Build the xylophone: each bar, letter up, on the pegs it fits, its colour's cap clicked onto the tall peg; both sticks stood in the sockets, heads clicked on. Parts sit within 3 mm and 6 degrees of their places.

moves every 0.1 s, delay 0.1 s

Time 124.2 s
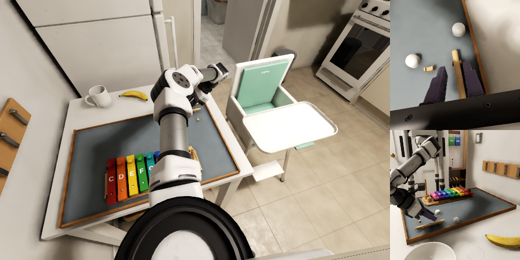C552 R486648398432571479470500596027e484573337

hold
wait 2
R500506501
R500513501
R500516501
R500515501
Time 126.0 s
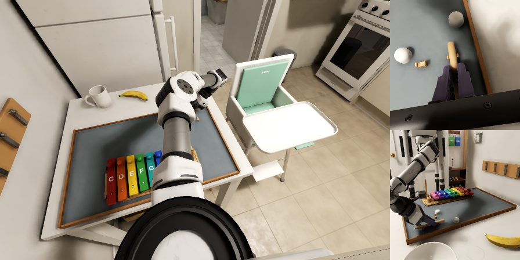C552 R486655398432571479470500596010e486578337

R501483479503500487500
R502485467506500479500
R504486458508499472500
R506487454510499467500
R508488453511499462500
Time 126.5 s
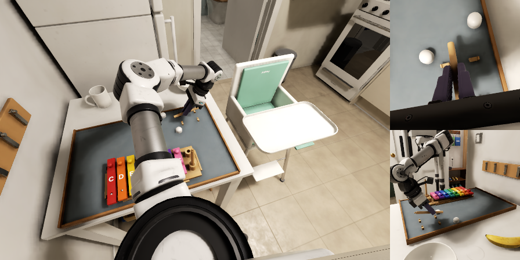C552 R487646386454588487471499596010e460561329

R509487453512500460500
R510485453512500459500e420515420
R510484453512500459500e429534413
R510483452512499459500e440550406
R508482451512500462500
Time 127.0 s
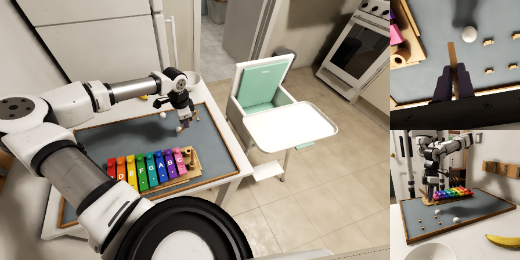C552 R491638361520598506471500596010e419562293

R507483450511500466500
R505489458508500474500
R503496469505500482500
R502501483502500491500
R501501493501500496500
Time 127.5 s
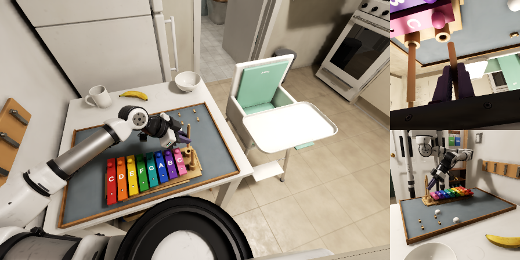C552 R494632339565573521470500595010e406587251

hold
hold
R499504501500500501500
R498507501
R499509500
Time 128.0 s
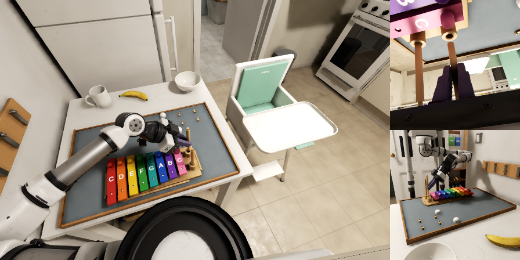C552 R494633337567571521470500595010e406590248

R499508500
R500507500
R500507500
hold
hold
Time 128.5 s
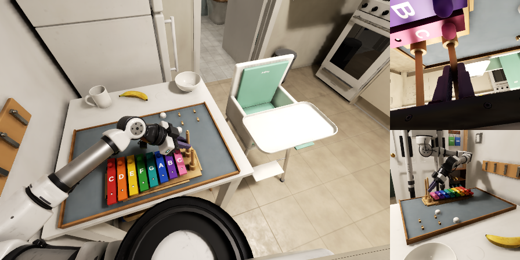C552 R493637337567571521470500595010e406591248

hold
R500505500
R500511500
R500514500e502510500
R500512500500500500514e501508499
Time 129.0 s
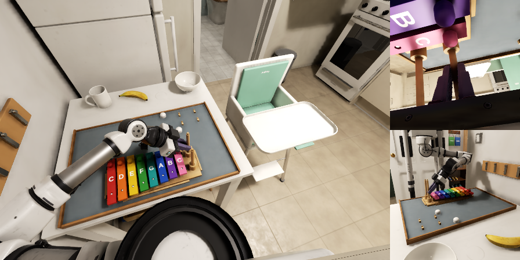C552 R493641337567571521470499595010e407593248

R500507500e501504501
R500503500e500501500
Re500500500
hold
hold
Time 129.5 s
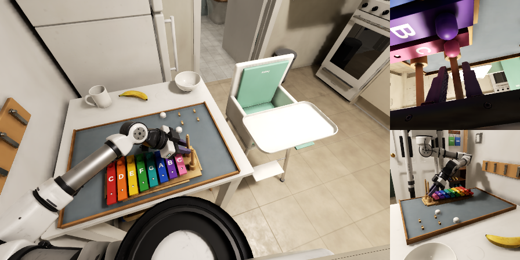C552 R493643337567571521470500595024e407594248

R499498500
R492491497
R485482495499500501520
R486470496498501503500
R491461500498503507500e496469508
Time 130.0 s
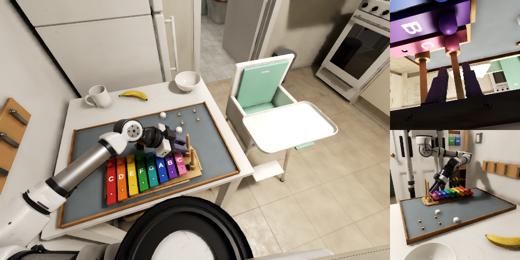C552 R490637336566572521470500595024e407592245

R494456508497505512500e497455527
R494458517495506517500e501447543
R494480531495507520500e508450559
R493507541495508522500e516461569
R492532547495509525500e524473576
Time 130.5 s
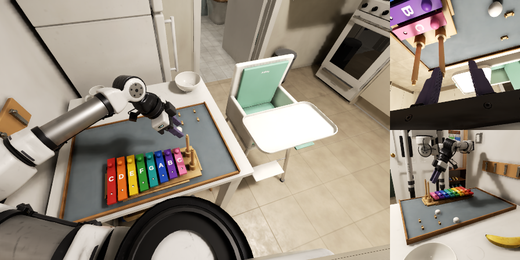C552 R486622345546588510480500598044e407570261

R490543548496509527500
R490548545497508526500
R491546540498507522500
R493539529499505516500
R495529519500503510500
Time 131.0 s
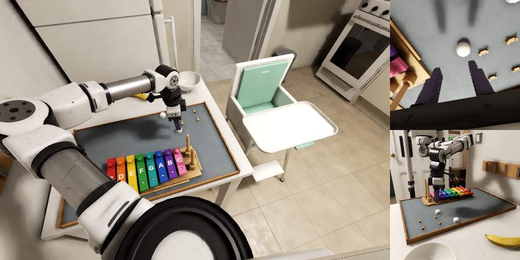C552 R482644369504600499495501600044e425562301

R497517508
hold
hold
hold
R500516500
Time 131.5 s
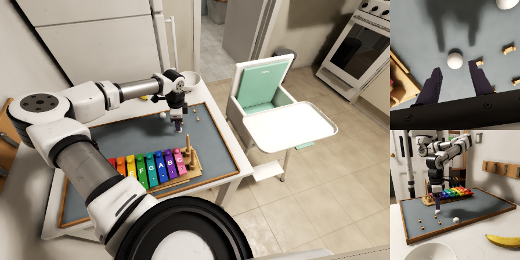C552 R481648371500600500496500600044e427563304

R500529500
R500526499
R500513500
R500504500
hold
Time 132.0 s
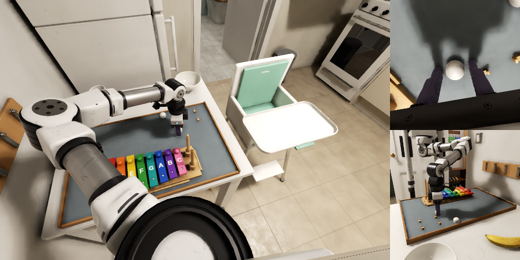C552 R481657371500600500496500600044e427568305

hold
R500500500500500501460
R500500500500500501460
R500500500500501500460
hold
hold
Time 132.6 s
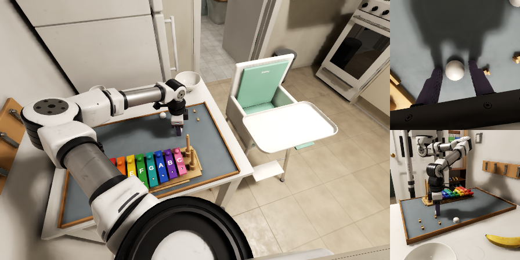C552 R481657371500600500496500600044e427568305

hold
hold
hold
R500500500500500500460
R500500500500500500471
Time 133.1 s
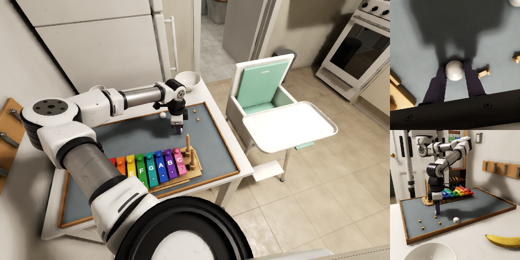C552 R481657371500600500497500600028e427568305

hold
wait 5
R500488500
R501474499
R502458495500501500500
R504448488500503500500
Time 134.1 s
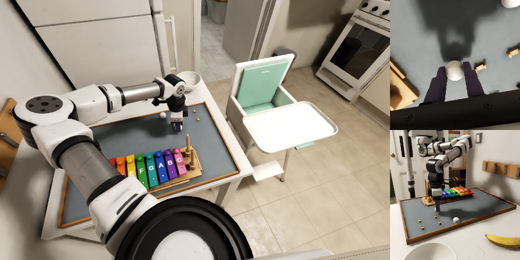C552 R481651370500600500497500600028e427565304

R507444478500505500500
R511446467500506500500e492471476
R515453458500506500500e491475473
R517459451499506500500e487490474
R518465446499507499500e488496475
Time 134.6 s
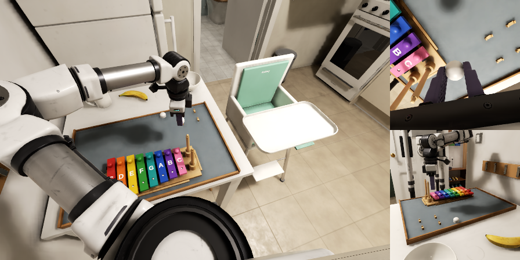C552 R487624355499600501506499600028e423550294

R519469445499506499500e490490474
R519473446499505500500e494485476
R517477449499505500500
R513487460
R509495473499502499500
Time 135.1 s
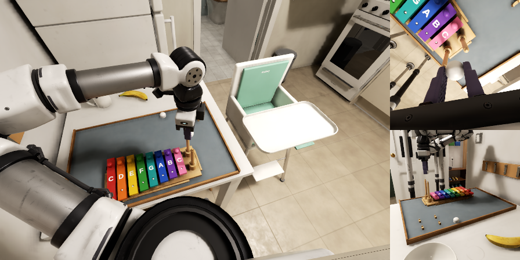C552 R495609328499600501516499599028e419544281

R506500486
hold
hold
hold
R500510500
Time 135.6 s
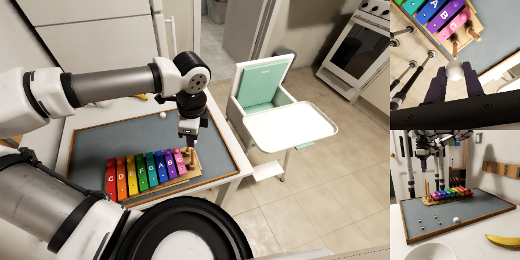C552 R497609322500600500517500599028e418543278

R500521500
R500523500
R500518500
R500513500
R500509500
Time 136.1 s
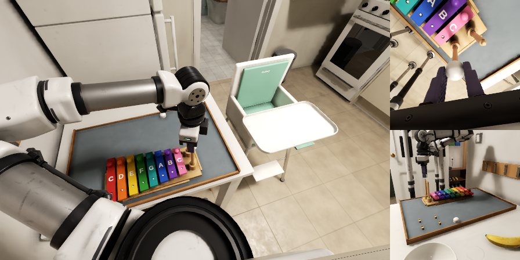C552 R497618322500600500517500599028e418546280

R500506500
R500504500
hold
R500501500
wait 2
R500508500
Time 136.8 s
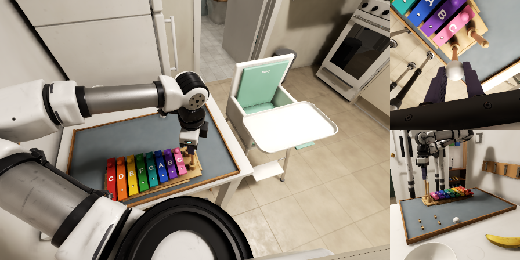C552 R497620322500600500517500599028e418546281

R500515500
R500513500
hold
hold
R500503500
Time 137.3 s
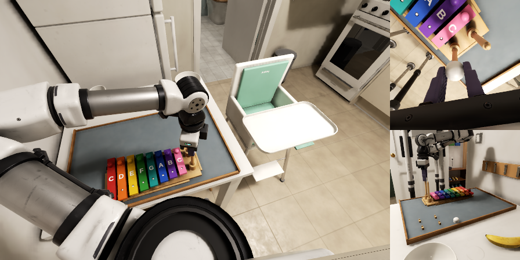C552 R497623323500600500517500599028e418547282

R500500499500500501510
R500499499
R500499500500500500500
hold
R500498500
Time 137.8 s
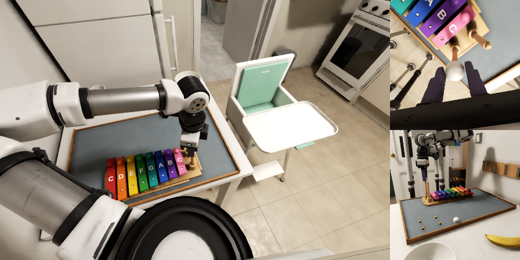C552 R497622322500600500517500599038e418547281

R500489500e499499498
R499480501500500500507
R496478508500502500500
R491484518500505500500
R483498533499509500500
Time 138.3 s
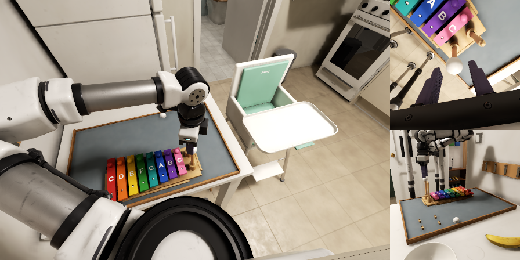C552 R496616324500600501518500598045e418546280

R476511545499512500500
R472520551500515500500
R472524553501518500500
R472526554501520500500e502527520
R472527554500521501500e505527523
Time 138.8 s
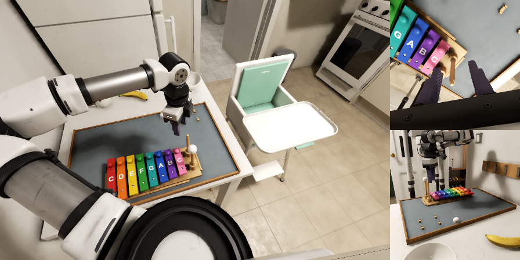C552 R485621346500600500540500592045e418553286

R471527554500522501500
R472527553501522500500
R472527553501520500500
R472528553501519500500
R474528550501517500500
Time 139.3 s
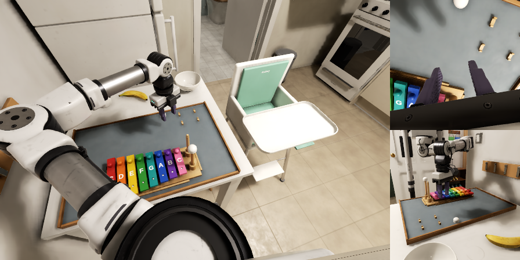C552 R471634374500600499571500571045e422566298

R476528545501514501500
R483524534501509501500
R489519522501506501500
R495511510501503500500
R498504504
